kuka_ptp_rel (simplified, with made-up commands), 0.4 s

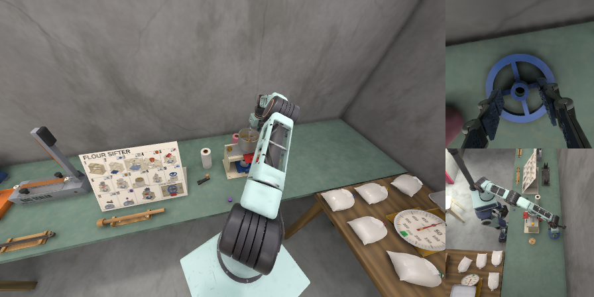R joints 55 71 22 50 -19 54 -25, 540 -490 42, 15 -3 -99, -23 -97 0, 52. Torso joints 371. Base. Camera -12 93 727, 59 -36 -73, -52 -85 0

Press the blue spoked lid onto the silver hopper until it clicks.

PTP_REL {A1 -0.12, A2 0.79, A3 -0.10, A4 -0.66, A5 0.01, A6 -0.14, A7 -0.15}
